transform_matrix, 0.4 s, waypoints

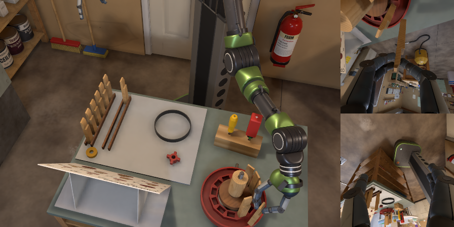R 389 -377 231, -19 25 -95, -96 -27 12, 126, tips 0 -75 146, 12 74 147, -12 74 147. L 355 868 244, 58 4 -81, -22 97 -11, 6, tips 0 12 145, 12 -11 147, -12 -11 146. Base. Camera 802 1046 1233, -32 -51 -80, -85 52 0
right matrix: 0.225 -0.956 -0.189 0.389 -0.931 -0.268 0.247 -0.377 -0.287 0.121 -0.950 0.231; gripper: 0.126; thumb: 0.000 -0.075 0.146; index: 0.012 0.074 0.147; middle: -0.012 0.074 0.147
left matrix: -0.784 -0.217 0.582 0.355 -0.239 0.970 0.040 0.868 -0.573 -0.108 -0.812 0.244; gripper: 0.006; thumb: 0.000 0.012 0.145; index: 0.012 -0.011 0.147; middle: -0.012 -0.011 0.146
base: 0.000 0.000 0.000

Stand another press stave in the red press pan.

right matrix: 0.225 -0.956 -0.190 0.388 -0.931 -0.269 0.249 -0.378 -0.289 0.120 -0.950 0.231
left matrix: -0.781 -0.230 0.581 0.306 -0.208 0.972 0.106 0.837 -0.589 -0.038 -0.807 0.208; gripper: 0.000; thumb: 0.000 0.001 0.141; index: 0.012 -0.002 0.143; middle: -0.012 -0.002 0.143
